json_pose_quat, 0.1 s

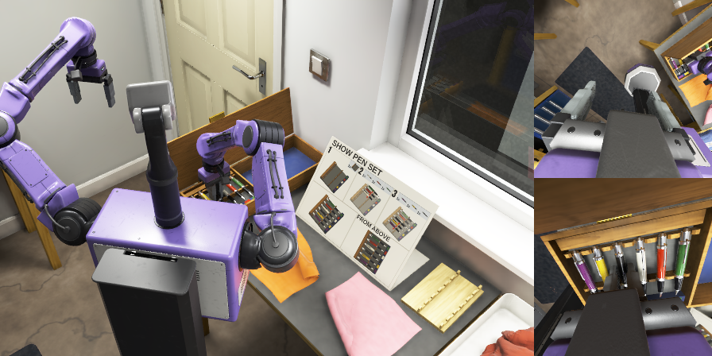R 511 32 57, 0 0 -100, 77 -64 0, 17. L 463 361 424, -1 0 -100, 0 -100 0, 94. Base. Camera -761 -372 1309, 74 13 -66, 18 -98 0
{"right": {"position": [0.511, 0.032, 0.057], "rotation": [0.000, 0.906, 0.423, 0.001], "gripper": 0.017}, "left": {"position": [0.463, 0.361, 0.424], "rotation": [0.000, 1.000, -0.001, -0.004], "gripper": 0.094}, "base": [0.000, 0.000, 0.000]}

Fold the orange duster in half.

{"right": {"position": [0.511, 0.032, 0.062]}, "base": [0.000, 0.000, 0.001]}
